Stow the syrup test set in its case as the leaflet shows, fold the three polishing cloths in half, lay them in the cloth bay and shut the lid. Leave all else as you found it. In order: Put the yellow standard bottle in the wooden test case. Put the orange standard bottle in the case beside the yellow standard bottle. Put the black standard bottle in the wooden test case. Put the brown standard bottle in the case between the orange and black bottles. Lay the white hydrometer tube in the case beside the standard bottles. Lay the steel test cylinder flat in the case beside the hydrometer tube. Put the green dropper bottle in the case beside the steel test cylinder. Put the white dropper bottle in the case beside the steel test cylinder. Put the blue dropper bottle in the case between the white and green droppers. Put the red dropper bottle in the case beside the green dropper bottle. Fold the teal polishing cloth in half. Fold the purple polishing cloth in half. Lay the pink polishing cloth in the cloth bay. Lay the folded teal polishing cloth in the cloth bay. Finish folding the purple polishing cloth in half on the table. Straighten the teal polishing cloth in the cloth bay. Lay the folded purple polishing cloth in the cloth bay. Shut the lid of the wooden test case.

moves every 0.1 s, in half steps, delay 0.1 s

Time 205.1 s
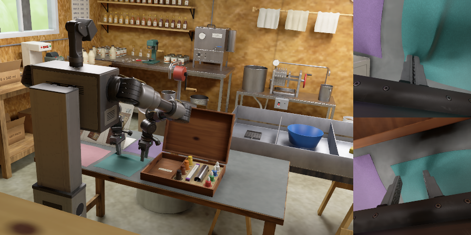C518 R464723712491599504465500406044e515633674 L423726729510599496466500406003e360634735

R499506496
R499510498
R499512498
R500512500500500500503
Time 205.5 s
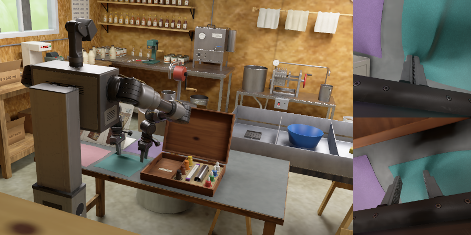C518 R463724711491599504465500406044e515634673 L423726729510599496466500406003e360634735

R500510500
hold
R500504500
R500504500500500500497
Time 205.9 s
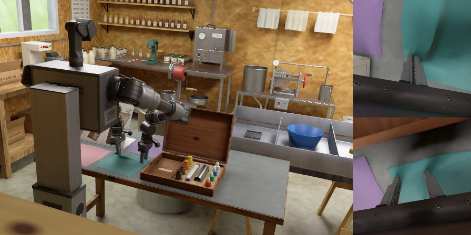C518 R463726711491599504465500406047e514635673 L423726729510599496466500406003e360634735

R500504500500500500490
R500504500500500500497
R500504500500500500506
hold
hold
